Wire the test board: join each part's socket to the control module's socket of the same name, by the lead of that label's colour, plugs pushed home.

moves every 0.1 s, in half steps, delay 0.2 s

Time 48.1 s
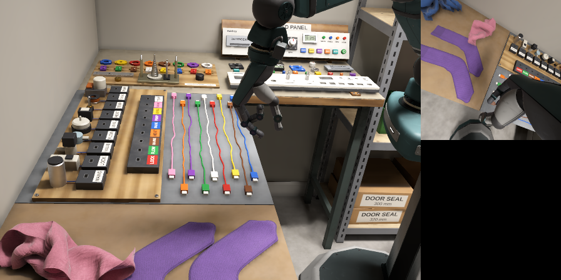C529 R539597432555582485419557514014t515526625i515567625m506544575e610528485

R613514437503444497500
R614514445503444497500
R600512459503450497500
R579508471503462497500
R544504486502480499500
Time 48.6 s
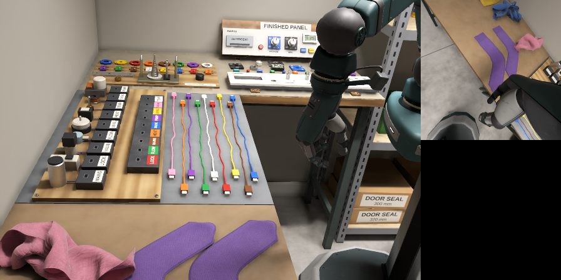C529 R571601415555581521425559470014t515526625i515567625m506544575e624522477

R513502495500494500500
hold
R498500501
hold
B507500500
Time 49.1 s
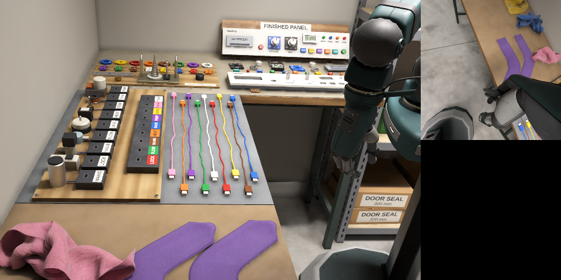C529 R579602412552580529430560461014t515526625i515567625m506544575e626521477

B518500499
B532500498
B543500498
B553500497
B559500497
